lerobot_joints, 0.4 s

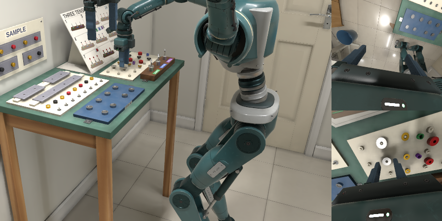R joints 99 20 -114 79 -77 71 -123, 524 -90 903, 0 0 -100, -2 -100 0, 36. L joints 10 130 1 94 130 -98 4, 333 464 1205, 0 0 -100, 0 -100 0, 110. Torso joints 386. Base. Camera -126 1332 1466, 26 -85 -45, -95 -32 5
{"right_j1.pos": 99.3, "right_j2.pos": 19.5, "right_j3.pos": -113.8, "right_j4.pos": 79.1, "right_j5.pos": -77.0, "right_j6.pos": 71.5, "right_j7.pos": -123.2, "right_grip.pos": 33, "left_j1.pos": 9.5, "left_j2.pos": 129.7, "left_j3.pos": 0.9, "left_j4.pos": 93.8, "left_j5.pos": 130.3, "left_j6.pos": -97.7, "left_j7.pos": 3.6, "left_grip.pos": 100, "t1.pos": 385.9, "forward.pos": 0.0, "left.pos": 0.0, "turn_left.pos": 0.0}

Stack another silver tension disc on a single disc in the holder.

{"right_j1.pos": 97.9, "right_j2.pos": 19.1, "right_j3.pos": -114.3, "right_j4.pos": 78.6, "right_j5.pos": -77.9, "right_j6.pos": 70.3, "right_j7.pos": -122.5, "right_grip.pos": 33, "left_j1.pos": 9.6, "left_j2.pos": 129.7, "left_j3.pos": 0.8, "left_j4.pos": 93.8, "left_j5.pos": 130.3, "left_j6.pos": -97.7, "left_j7.pos": 3.6, "left_grip.pos": 100, "t1.pos": 385.9, "forward.pos": 0.0, "left.pos": -0.1, "turn_left.pos": 0.0}
